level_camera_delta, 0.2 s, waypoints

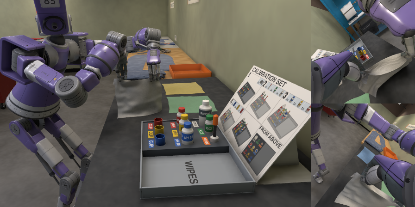R -187 294 1117, 0 100 0, -4 0 100, 0, tips 14 50 122, 18 62 124, 3 59 124, -13 58 122. L -27 294 1123, 0 100 0, -4 0 100, 0, tips 17 -52 121, 20 -65 124, 3 -57 125, -13 -57 122. Base. Camera 480, -1 36 93, 100 3 0

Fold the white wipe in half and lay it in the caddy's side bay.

R499532535500500500500t507534478i502478491m501491496 L498532536500500500500t504469479i500520492m501512494r500500500 B500500500
